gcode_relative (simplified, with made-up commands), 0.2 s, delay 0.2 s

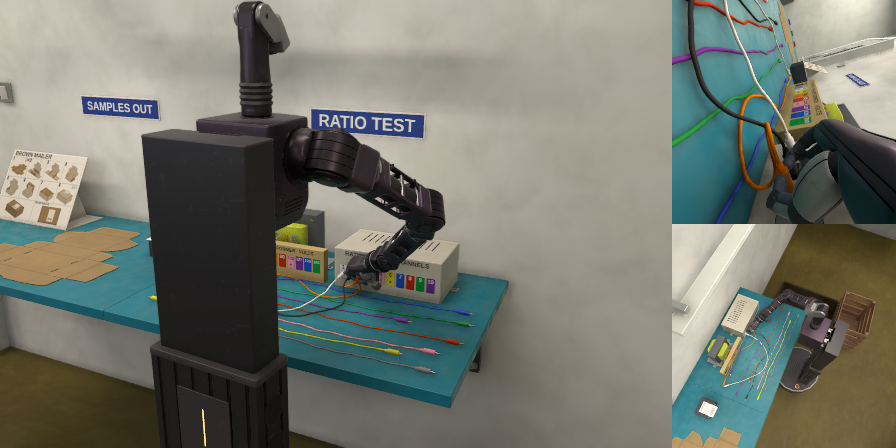R 532 7 40, 53 22 -82, -7 97 22, 1, tips 15 30 90, 15 50 91, 6 38 53, -9 36 48, -19 35 43. Base. Camera -935 -717 724, 84 46 -30, 48 -88 0

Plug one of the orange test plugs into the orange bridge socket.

G91 G1 X3.8 Y-0.4 Z-0.9 A0.0 B0.0 C0.0 S0.0
M100 (thumb) 0.3 3.1 -4.0
M100 (index) 0.3 -2.1 -4.0
M100 (base) -0.3 -0.1 0.0
